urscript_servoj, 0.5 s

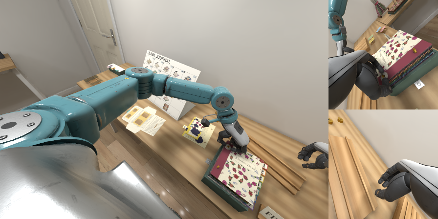R joints 96 46 -108 87 65 -39 41, 613 -252 89, 0 0 -100, 97 24 0, 16, tips 15 31 124, 21 62 126, 4 63 125. L joints 84 25 -88 91 95 -53 -30, 469 -4 101, 0 0 -100, 0 100 0, 9, tips 17 -29 106, 18 -63 108, 6 -44 68. Torso joints 293. Base. Head 40 46. Camera 135 52 549, 53 45 -72, 64 -76 0
servoj([1.6827, 0.8115, -1.8900, 1.5140, 1.1342, -0.6848, 0.7228]) # right
rq_move(211) # right
set_thumb([0.015, 0.031, 0.124]) # right
set_index([0.021, 0.062, 0.126]) # right
set_middle([0.004, 0.063, 0.125]) # right
servoj([1.4643, 0.4361, -1.5433, 1.5875, 1.6543, -0.9204, -0.5303]) # left
rq_move(231) # left
set_thumb([0.017, -0.029, 0.106]) # left
set_index([0.018, -0.063, 0.108]) # left
set_middle([0.006, -0.044, 0.068]) # left
set_torso([0.293])
set_base([0.000, 0.000, 0.0000])
set_head([0.7007, 0.8004])

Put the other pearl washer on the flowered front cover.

rq_move(212) # right
rq_move(201) # left
set_thumb([0.016, -0.022, 0.107]) # left
set_index([0.017, -0.071, 0.107]) # left
set_middle([0.006, -0.044, 0.072]) # left
